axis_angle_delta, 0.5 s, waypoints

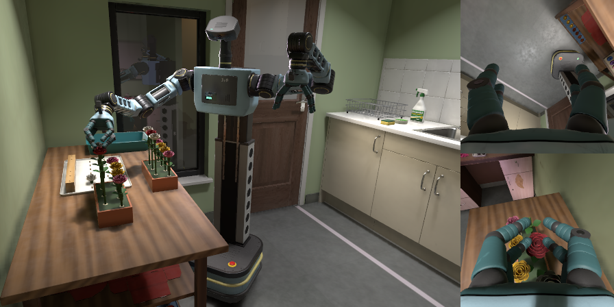R 737 -166 274, 68 48 -55, 57 -82 0, 17, tips 19 -17 131, 19 17 131, -19 17 131, -19 -17 131. L 406 451 417, 0 0 -100, 0 -100 0, 112, tips 19 66 131, 19 -66 131, -19 -66 131, -19 66 131. Base. Camera 1536 712 578, -87 -39 -29, -42 91 3

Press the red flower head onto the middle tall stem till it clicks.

right position: -0.1 -0.1 -0.6; rotation: -0.72 0.69 0.05 0.2; gripper: 1.8; thumb: 0.0 0.0 0.1; index: 0.0 0.1 0.0; middle: 0.0 0.0 0.0; ring: 0.0 0.0 0.0
left position: 0.1 0.0 0.0; rotation: 0.79 -0.61 -0.08 0.1
base: 0.0 0.0 0.0
